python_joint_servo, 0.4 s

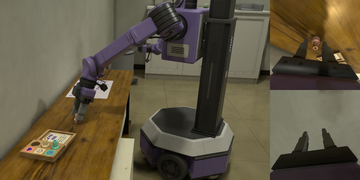R joints 124 51 3 120 -88 77 -38, 533 -257 144, 89 45 0, -45 89 0, 44. L joints 52 116 92 115 -98 -53 87, 299 615 32, 18 29 -94, -85 52 0, 44. Torso joints 375. Base. Camera -344 1401 502, 42 -84 -34, -89 -45 3
right.servo_j([2.166, 0.885, 0.052, 2.087, -1.532, 1.350, -0.664])
right.gripper.move(0.044)
left.servo_j([0.907, 2.029, 1.609, 2.011, -1.714, -0.923, 1.515])
left.gripper.move(0.044)
torso.move(0.375)
base.move(0.000, 0.000, 0.000)

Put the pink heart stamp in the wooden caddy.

left.servo_j([0.907, 2.026, 1.607, 2.009, -1.717, -0.922, 1.516])
left.gripper.move(0.004)
base.move(0.000, 0.000, -0.001)
